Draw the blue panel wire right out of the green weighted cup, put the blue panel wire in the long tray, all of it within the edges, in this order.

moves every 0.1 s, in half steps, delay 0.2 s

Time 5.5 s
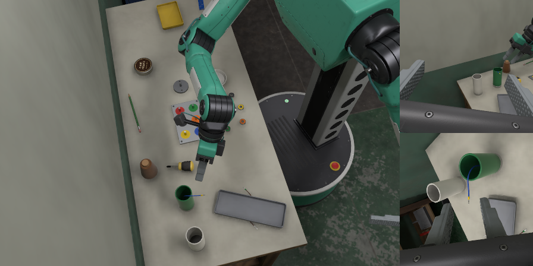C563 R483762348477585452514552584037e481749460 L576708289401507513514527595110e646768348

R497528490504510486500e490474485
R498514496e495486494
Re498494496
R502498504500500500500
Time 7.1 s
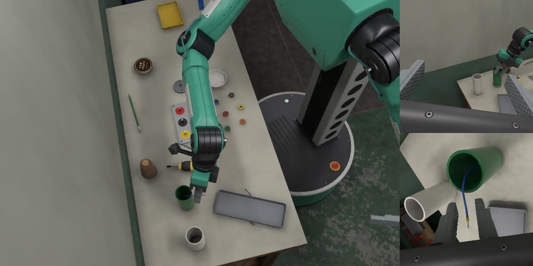C563 R481778339483589458517545588024e481744454 L576708290401507513514527595110e646768348

hold
R501496502500500500500
hold
hold
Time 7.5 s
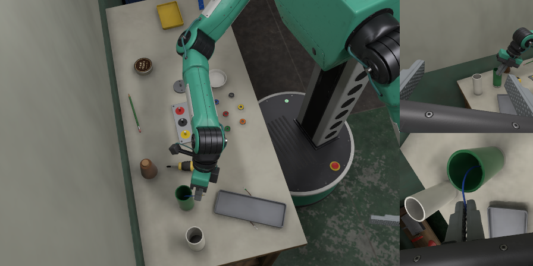C563 R481778339482589457516545588002e481744454 L576708290401507513514527595110e646768348

R500498504
hold
hold
hold
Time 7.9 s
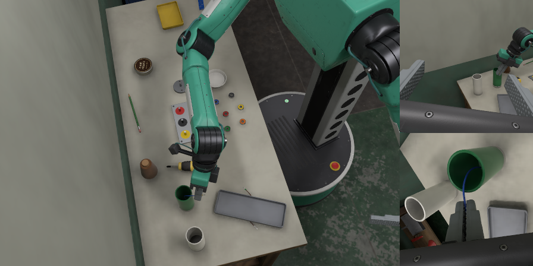C563 R481778339483589458517545588002e481744454 L576708290401507513514527595110e646768348

hold
hold
R502496504
hold
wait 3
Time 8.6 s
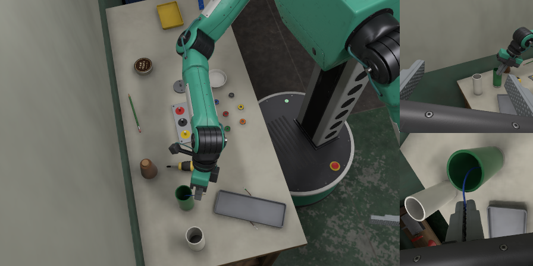C563 R481778339483589458517545588002e481744455 L576708290401507513514527595110e646768348

R502466504
R502434504
R500416504
R502410504500498500500
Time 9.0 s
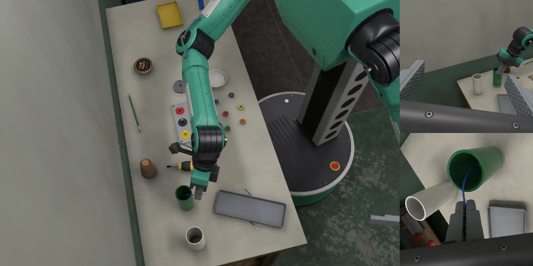C563 R481771339482589457517545588002e480741454 L576708290401507513514527595110e646768348

R505404502500494500500
R518408504500490500500
R548432513500484500500
R576468521500480500500
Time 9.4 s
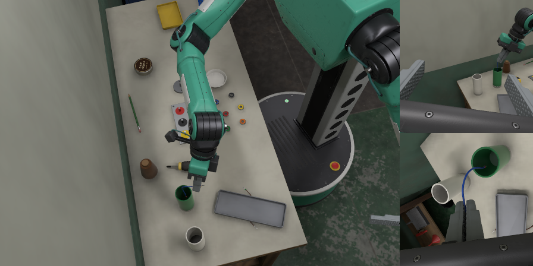C563 R482754340484589457514545588002e476732451 L576708290401507513514527595110e646768348

R589508523500480500500
R586540522500482500500
R574564520502484499500
R563576517502484499500
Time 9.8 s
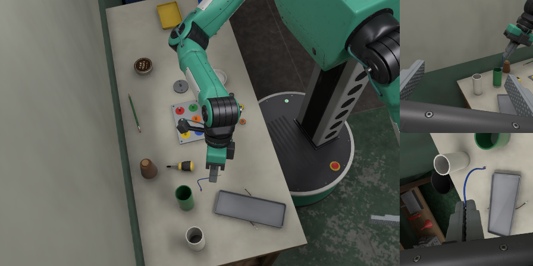C563 R498750343490589455501545589002e478736451 L576708290401507513514527595110e646768348

R555576514500484500500
R548568513500486500500
R536552513500490500500
R523534510500494500500
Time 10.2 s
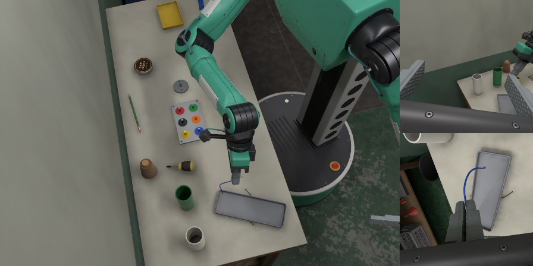C563 R511766346495589455491545589002e482745454 L576708290401507513514527595110e646768348

R512516505
hold
hold
hold
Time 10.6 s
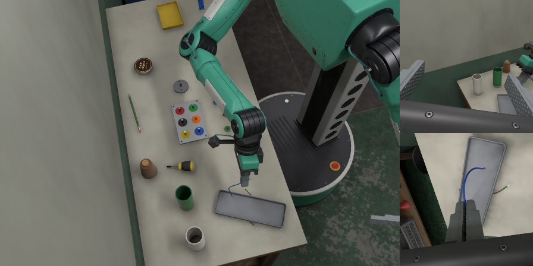C563 R515773347496589455487545589002e483747455 L576708290401507513514527595110e646768348

hold
hold
Re495492498
Re480472497
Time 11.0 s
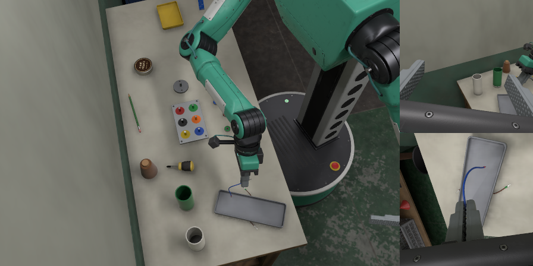C563 R515773347496589455488544589002e483747455 L576708290401507513514527595110e646768348

Re468452494
Re465444494
Re469444493
R504514500499500498500e478454493
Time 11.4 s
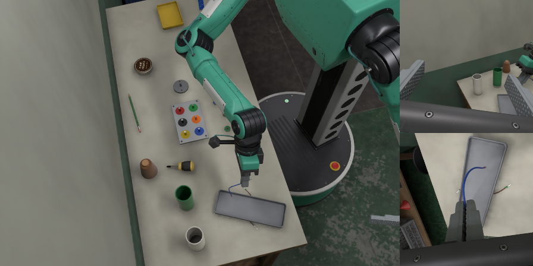C563 R515773347496589455488545589002e477738455 L576708290401507513514527595110e646768348

R509540495e498486492
R523548488e520512483
R544540477
R555534471
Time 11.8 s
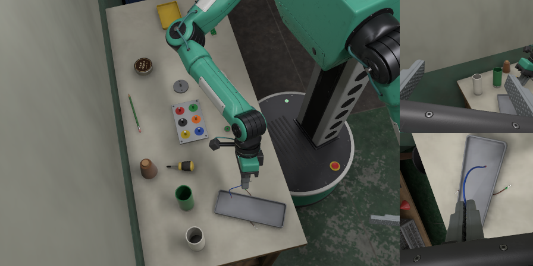C563 R516779346497589455488545589002e476734453 L576708290401507513514527595110e646768348

R555534471
R546538476
R537544480
R528544485
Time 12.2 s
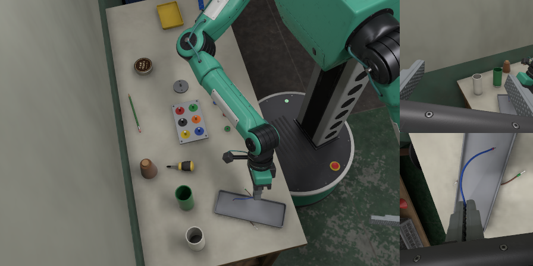C563 R528787339497589455488545589002e486738445 L576708289401507513514527595110e646768348

R524544490
R520538492
R517532493
R512522496
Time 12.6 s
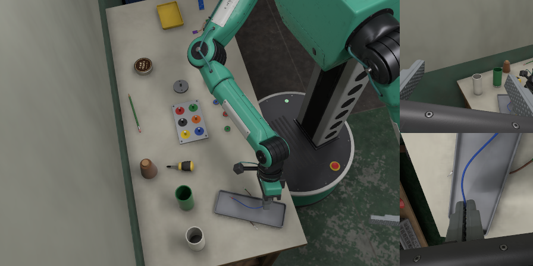C563 R533797335497589455488545589002e492743443 L576708290401507513514527595110e646768348

R506508499
hold
hold
hold
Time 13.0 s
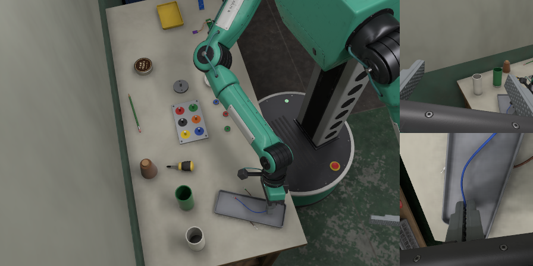C563 R536802334497589454488545589002e495744442 L576708290401507513514527595110e646768348

R499498503500500500514
hold
hold
hold
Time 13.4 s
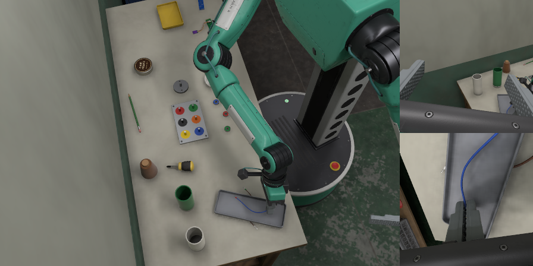C563 R535802334497589455488545589014e495744442 L576708290401507513514527595110e646768348

R502496504498500501504
R500486504
R501468506500500500511
R502444508
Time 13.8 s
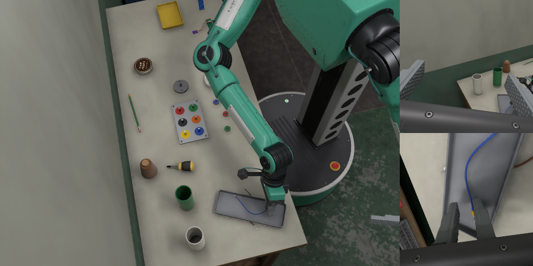C563 R535801334497589454488545588020e494744442 L576708290401507513514527595110e646768348

R501426511500500500512e480466492
R502420512
R503418514500500500512
R501428515
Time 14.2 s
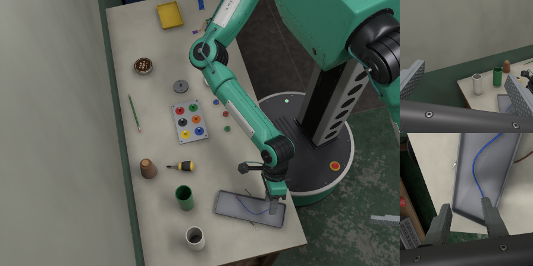C563 R535788336497589454488545588043e489738442 L576708290401507513514527595110e646768348

R500442513
R500464509
R502482504
hold
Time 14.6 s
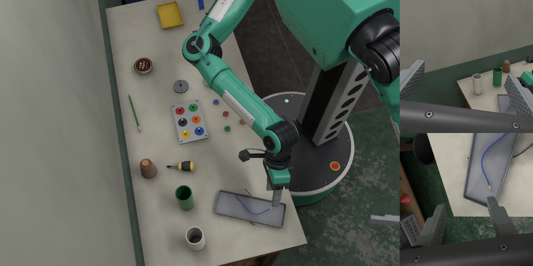C563 R536774338497589454488545588055e486733441 L576708290401507513514527595110e646768348

hold
hold
hold
hold
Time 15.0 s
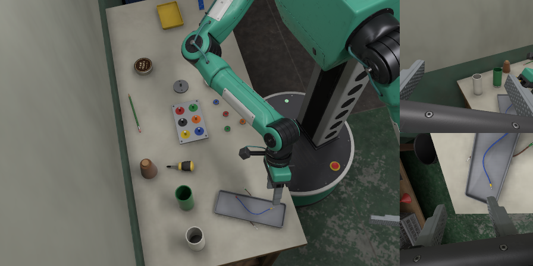C563 R536773338497589454488545588055e486733441 L576708290401507513514527595110e646768348

hold
hold
hold
hold
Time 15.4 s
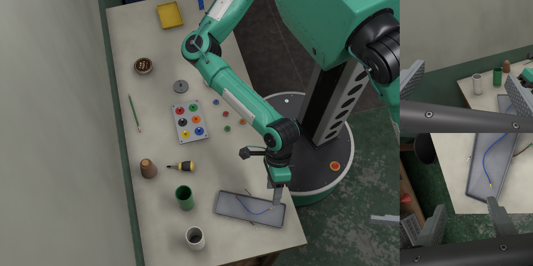C563 R536774338497589454488545588055e487733441 L576708290401507513514527595110e646768348

hold
hold
hold
hold
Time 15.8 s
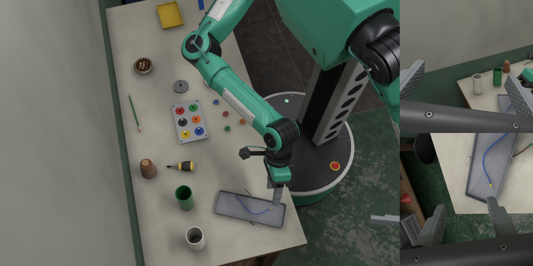C563 R536774338497589454488545588055e487733441 L576708290401507513514527595110e646768348

done
